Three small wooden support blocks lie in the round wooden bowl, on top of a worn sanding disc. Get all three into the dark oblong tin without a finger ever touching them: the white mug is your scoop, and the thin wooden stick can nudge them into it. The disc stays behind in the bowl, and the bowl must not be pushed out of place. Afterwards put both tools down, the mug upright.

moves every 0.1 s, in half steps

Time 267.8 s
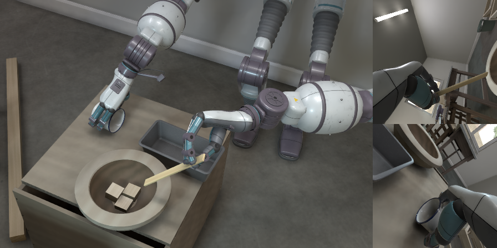C545 R446770525472595517449500414088t521504653i530612655m506613655e519709643 L511707427455538419578561485000t521453653i530433654m505433654e668707491

R493498505481500466500
R492498503481500466500
R492498503479500467500
R493500505479502467500
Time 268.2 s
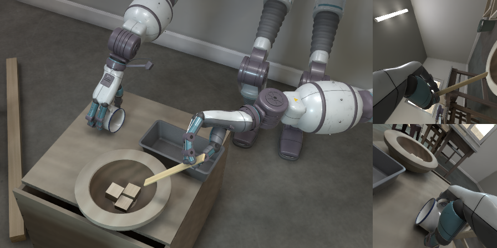C545 R446770525494600503449500414088t521504653i530612655m506612655e511704648 L511707427455538419578561485000t521453653i530433654m505433654e668707491

R495502505481502464500
R493500505481500464500
R492500503481500466500
R493502505479500467500
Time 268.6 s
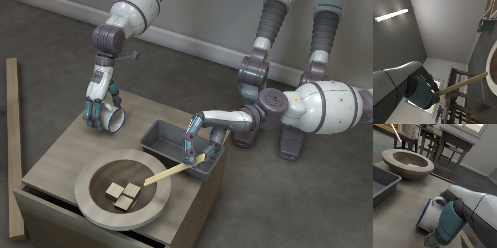C545 R446770525515599492449501414088t521504653i530612655m506612655e503697652 L511707427455538419578561485000t521453653i530433654m505433654e668707491

R495502505479500467500
R493504505481500466500
R494504503481502466500
R494504503481502466500
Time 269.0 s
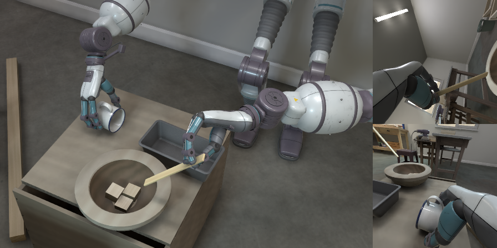C545 R445770526536591479449500414088t521504653i530612655m506612655e498694653 L511707427455538419578561485000t521453653i530433654m505433654e668707491

R497504505483500470500
R496502503486500476500
R496500501489500483500
R498500500495500491500
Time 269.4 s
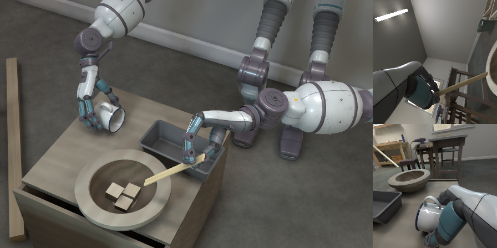C545 R445770526551581470448500414088t521504653i530612655m506612655e498696649 L511707427455538419578561485000t521453653i530433654m505433654e668707491

R500500500497500496500
hold
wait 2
Rt500504500i500496500m500497500
Rt500505500i500495500m500495500
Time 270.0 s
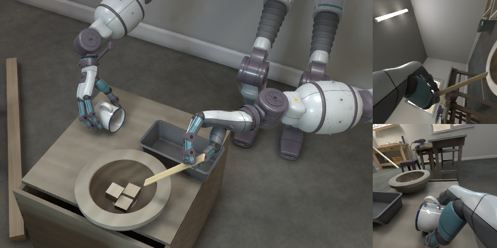C545 R445770526552579469448500414086t521505653i530611655m506611655e499697649 L511707427455538419578561485000t521453653i530433654m505433654e668707491

Rt500505500i500495500m500495500
Rt500505500i500495500m500495500
Rt499500500i499500500m500495500
Rt500499500m500495500
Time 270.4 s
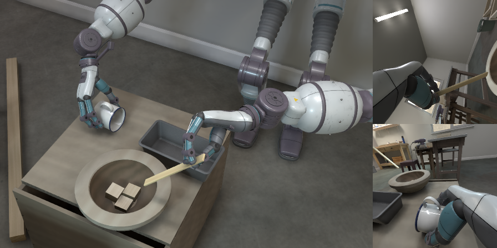C545 R445770526552579469448500414078t521508653i530608654m506605655e499697649 L511707427455538419578561485000t521453653i530433654m505433654e668707491

Rt500505500i500496500m500499500
Rt501517500i500489500m500497499
Rt501528498i500484499m500494499
Rt502529497i500482499m500491498
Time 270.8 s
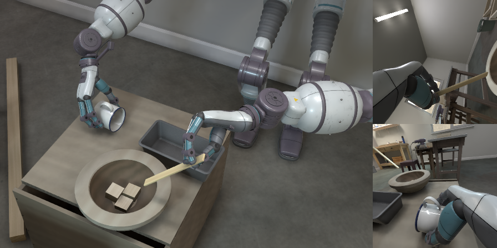C545 R445770526552579469448500414075t521510653i530607654m506605654e499697649 L511707427455538419578561485000t521453653i530433654m505433654e668707491

Rt502529497i500480499m500490499
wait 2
R500488498
R502470498
R501442494
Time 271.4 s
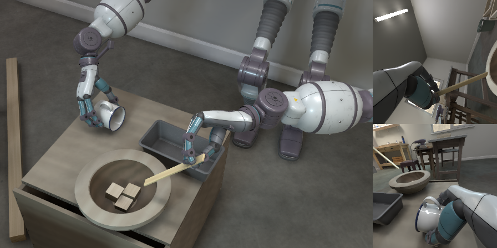C545 R445768525552579469448500414075t521510653i530606655m505604655e498696650 L511707427455538419578561485000t521453653i530433654m505433654e668707491

R501420492
R499402482502500502500
R502398471503498504500
R503410451505498507500
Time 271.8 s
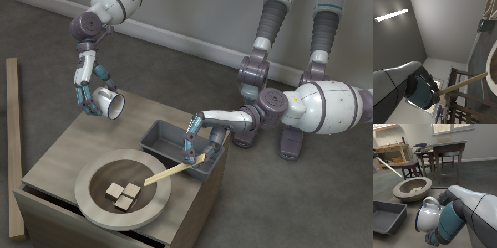C545 R445753523551580470448501414075t521510653i530606655m505604655e493689654 L511707427455538419578561485000t521453653i530433654m505433654e668707491

R502426429506498511500
R502442407509496517500
R503452394509494521500
R504458388512494525500
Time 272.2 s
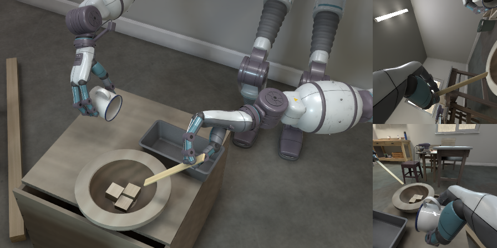C545 R446738505543587476451500413075t521510653i530606655m505604655e480685646 L511707427455538419578561485000t521453653i530433654m505433654e668707491

R503462386512496525500
R505468384512496525500e450510396
R505478382512496525500
R505486382512494525500
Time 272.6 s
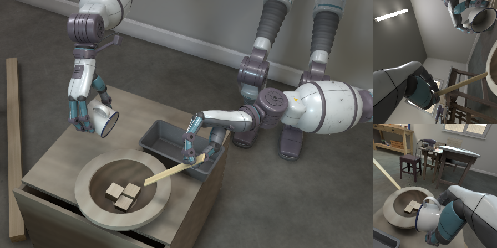C545 R446732483529595485454500411075t521510653i530606655m505604655e469686626 L511707427455538419578561485000t521453653i530433654m505433654e668707491

R505490382510494525500
R506494390510496525500
R506496402509496521500
R503496427506496515500
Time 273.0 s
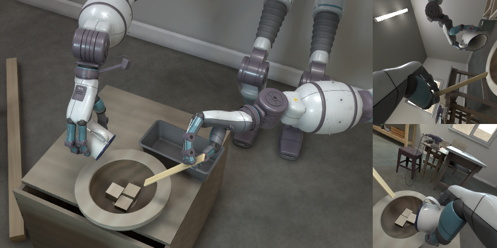C545 R446731461514599494457501410075t521510653i530606655m505604655e465689602 L511707427455538419578561485000t521453653i530433654m505433654e668707491

R503498453503498510500
R503498477501500506500
hold
hold
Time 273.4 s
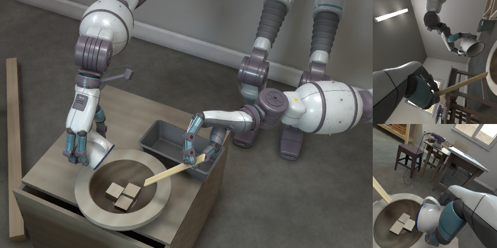C545 R446730455509600496457500410075t521510653i530606655m505604655e465690594 L511707426455538419578561485000t521453653i530433654m505433654e668707491

hold
hold
R500500502
hold
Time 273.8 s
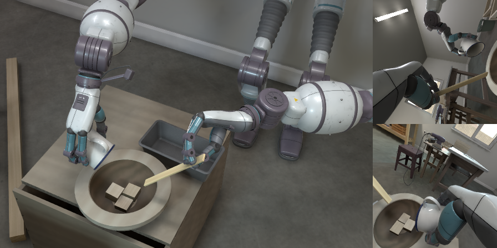C545 R446731455509600496457500410075t521510653i530606655m505604655e465690594 L511707427455538419578561485000t521453653i530433654m505433654e668707491

R500500502
hold
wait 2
Le502492488
Le508478469
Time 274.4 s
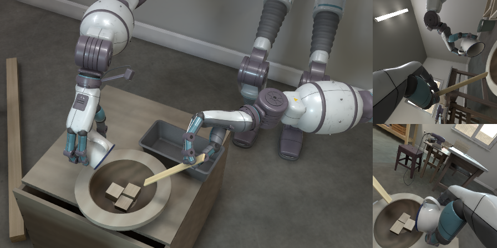C545 R446731455509600496457500410075t521510653i530606655m505604655e465690595 L511707427455538419578561485000t521453653i530433654m505433654e668707490

R500500500 L500498500e511464454
Rt503529497 Le512458446
Le510454444
Le508452442
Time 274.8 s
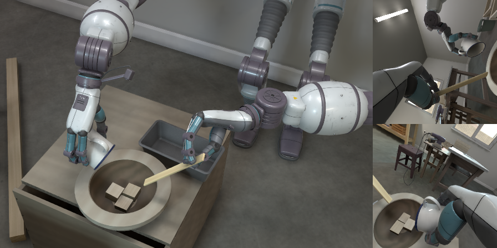C545 R446731455509600496457500410075t522510653i530606655m505604655e465690595 L511707427455538419578561485000t521453653i530433654m505434654e671699481

Le506448443
L498500500e502448443
L498498500e499454454
Le500472474
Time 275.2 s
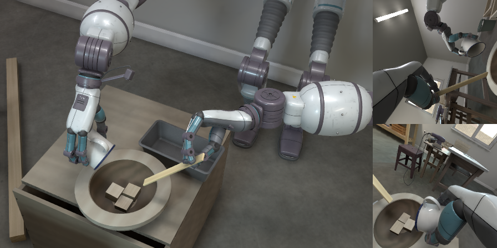C545 R446731455509600496457500410075t522510653i530606655m505604655e465690595 L511707427455538419578561485000t521453653i530433654m505434654e671690470

hold
hold
R504504497501498506500 L500500500
R509510495504496514500
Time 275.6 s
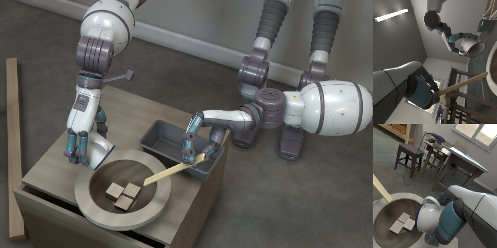C545 R446731455508600496458500409075t522510653i530606655m505604655e465690595 L511707427455538419578561485000t521453653i530433654m505434654e671688469

R521520491506494525500
R527526488507494533500
R532532487508492539500
R530530485508490541500
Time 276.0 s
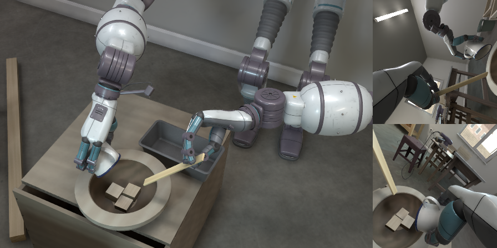C545 R450737453484599502463495407075t522510653i530606655m505604655e468693592 L511707427455538419578560485000t521453653i530433654m505434654e671688469

R530534487510490539500 L502502500
R529538488509492537500 L504506499500502502500
R527546488509496531500 L508516497499504504500
R523552491507498523500 L511526494499506506500
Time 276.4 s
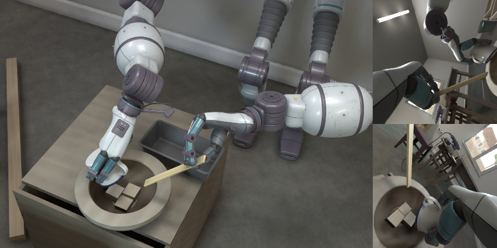C545 R454745450461592507468493405075t522510653i530606655m505604655e473697587 L512709426453537420577562484000t521453653i530433654m505434654e672690470

R517556493507498517500 L511534494499506508500e514522524
R513556494504498514500 L511536494499506508500e511520523
R510548497 L506536499499504506500
R506538497500500502500 L500532502501504504500
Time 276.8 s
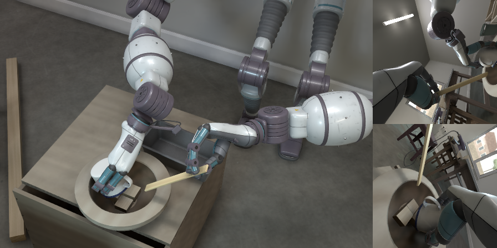C545 R457754449454588509469494405075t522510653i530606655m505604655e478702584 L513715425449535421574565481000t521453653i530433654m505434654e674694475

R502528500499500496500 L493526505501502504500
R504524499497500492500 L490526503
R502516500494500489500 L489530506
R504510499494500487500 L487530506
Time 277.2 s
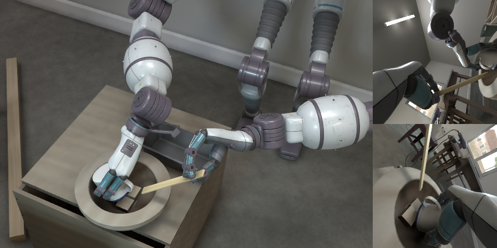C545 R457760449459591507469493405075t522510653i530606655m505604655e480703585 L511721426448534422572566481000t521453653i530433654m505434654e672697478

R502502498494500487500t501529496i499480498m501491498 L485528508
R502502500492500485500 L485526508
R502502500492500485500 L487526506
R502502500494500487500 L487524506
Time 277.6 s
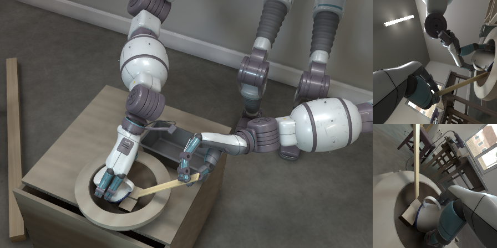C545 R458761449468595502468492406074t522510653i529606654m506604654e479703587 L509727428448534422572566480000t521453653i530433654m505434654e668699479

R504500497497500490500 L487524506
R502500500497500492500 L489524508
R500500500498500498500 L489522506e484502500
R498498502500500502500 L489520506e484502500
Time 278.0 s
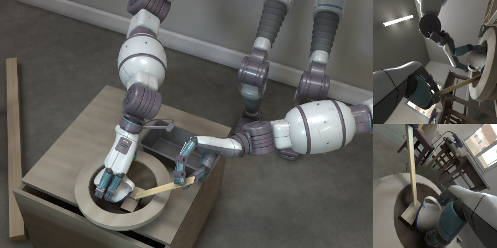C545 R459761448472596501468491406074t522510653i529606654m506604654e479702588 L506731429448534422572566481000t521453653i530433654m505434654e665700480

R498500500503500506500 L487518506e484502500
R498500500503500506500 L489518506
R498500500503500506500 L489514506
L489512506
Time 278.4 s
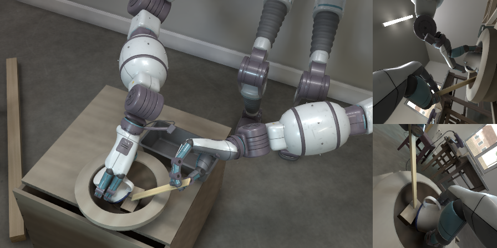C545 R458761449468595503468492406074t522510653i529606654m506604654e479703587 L504734430448534422572566480000t521453653i530433654m505434654e662701481

L487510508
L485506506
Rt500529497i500481499m501491499 L485504508
L487502506
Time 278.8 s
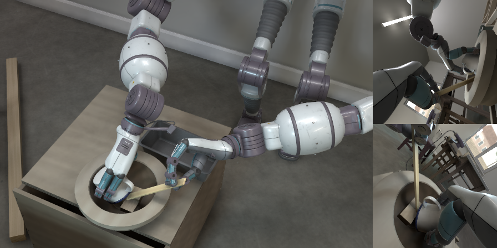C545 R458761449468595503468492406074t522510653i529606654m506604654e479703587 L501736431448534422572566480000t522453653i530433654m505434654e659702482

L489502506
L489500506502500502500
L487500508503500504500
L487498506501498506500
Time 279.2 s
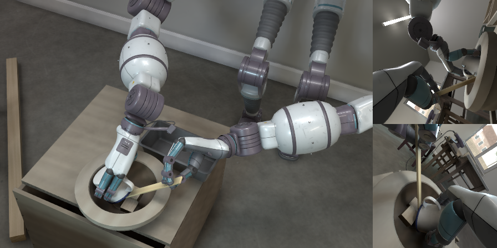C545 R458761449468595503468492406075t520510653i530606655m507604655e479703587 L498736433447534422571568481000t521453653i530433654m505434654e657702482

L491498505501498510500
L493498505504498514500
L496500503505498518500
Rt504529497 L496500503505496519500
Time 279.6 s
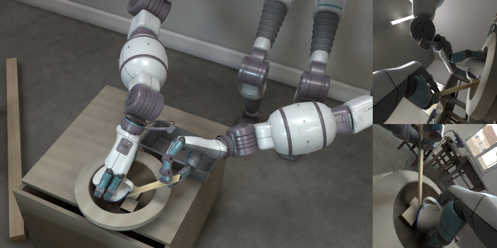C545 R458761449468595503468492406075t520510653i530606655m507604655e479702587 L497735433446531422565575484000t520453653i530434654m505432654e654703484

L496500503504498516500
L496498503504498512500
Lt504480493m502512495
hold
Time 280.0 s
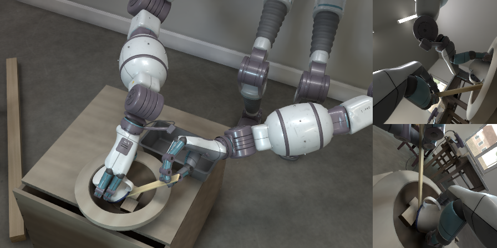C545 R458761449468595503468492406075t520510653i530606655m507604655e479702587 L497735434445529422560579487000t519453653i530434654m506431655e652704485

L498500500500500502500
hold
Rt505529497
hold
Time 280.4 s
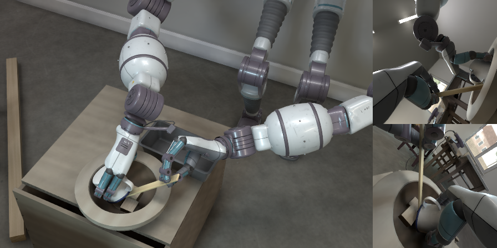C545 R458761449468595503468492406075t520510653i530606655m507604655e479702587 L497735434444528422559579487000t519453653i530434654m507431655e652704485

R502498500 L498498500500500500500
R502496500500500498500 L494494501498500498500
R500490500497500494500 L490488503497502494500t505480493i499510496m499512494
R500484500497500492500 L486480504495502491500
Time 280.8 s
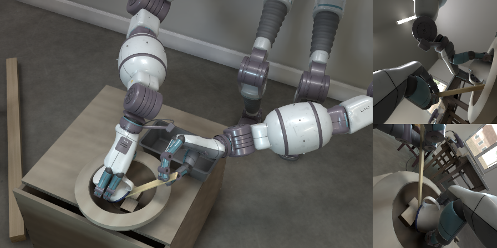C545 R458760449470595502468492406075t522510653i530606655m507604654e479702588 L496733434445529422561577485000t519453653i529434654m506431655e652704484

R498480500495500491500 L484472504492502489500
R496478501494502489500 L482466505492502489500
R492476503494502485500e480484513 L483460507492504489500t507479493i500509496m502513493
R492472503491500479500 L483452507492504487500e500490488
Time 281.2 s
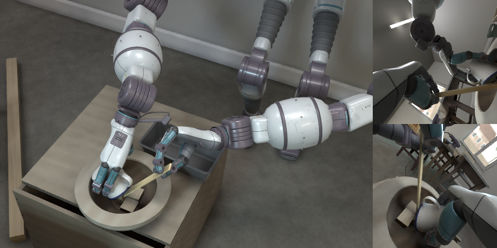C545 R457756449478597498467491406075t522510653i530606655m507604654e476700590 L492726435446529421567571479000t520453653i529434654m506431655e652704484

R490468503488500473500 L483446507490504487500
R489468506486500472500 L481446509490504487500
R487470506485500470500 L481452511492506487500
R487476506485500468500 L481450509492506487500
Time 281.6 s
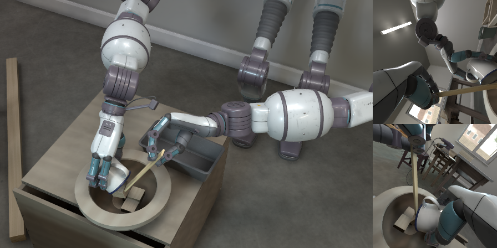C545 R456750450497599489465488407075t522510653i530606655m507604654e471696595 L489716437446529421573562473000t520453653i529434653m507431655e652702481

R488480504485500466500 L483452507492506489500e493476469
R489480506485500466500 L483456507492504489500e492470463
R489484506485500466500 L481458507492504489500e490464457
R487484506485502466500 L479458509492506487500
